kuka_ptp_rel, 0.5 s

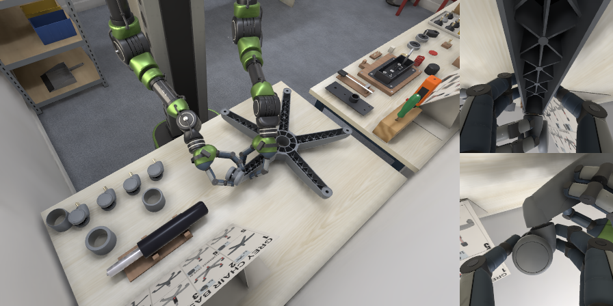R joints -15 -5 81 -68 -20 -16, 613 -65 110, 77 58 -26, -53 82 22, 44, tips 0 -30 145, 12 32 146, -12 30 147. L joints -15 7 77 6 -31 -137, 593 0 60, 18 -59 -79, 95 30 0, 29, tips 0 24 145, 12 -23 146, -12 -22 147. Torso joints 656. Base. Camera 967 -295 855, -49 28 -83, 44 90 4

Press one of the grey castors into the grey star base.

R: PTP_REL {A1 1.79, A2 -5.30, A3 8.36, A4 9.20, A5 -0.93, A6 -10.71}
R: GRIP(52.6)
R: SET_thumb({thumb_x 0.0, thumb_y -24.3, thumb_z 5.3})
R: SET_index({index_x 0.0, index_y 21.5, index_z 3.7})
R: SET_middle({middle_x 0.0, middle_y 23.6, middle_z 5.5})
L: PTP_REL {A1 0.50, A2 -1.16, A3 5.33, A4 0.09, A5 -4.19, A6 -0.15}
L: GRIP(38.2)
L: SET_thumb({thumb_x 0.0, thumb_y 25.4, thumb_z 7.7})
L: SET_index({index_x 0.0, index_y -21.5, index_z 5.9})
L: SET_middle({middle_x 0.0, middle_y -21.0, middle_z 5.5})
